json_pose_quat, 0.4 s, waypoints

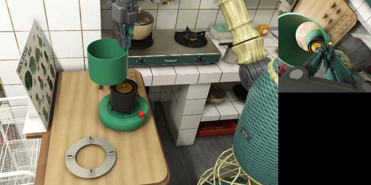R 639 -287 328, 0 0 -100, -91 -41 0, 6. Camera 756 587 800, -16 -76 -63, -98 16 6
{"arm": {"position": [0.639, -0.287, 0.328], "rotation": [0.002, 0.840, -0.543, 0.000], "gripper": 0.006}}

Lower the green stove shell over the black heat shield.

{"arm": {"position": [0.582, -0.251, 0.309], "rotation": [-0.001, 0.840, -0.543, -0.003], "gripper": 0.000}}
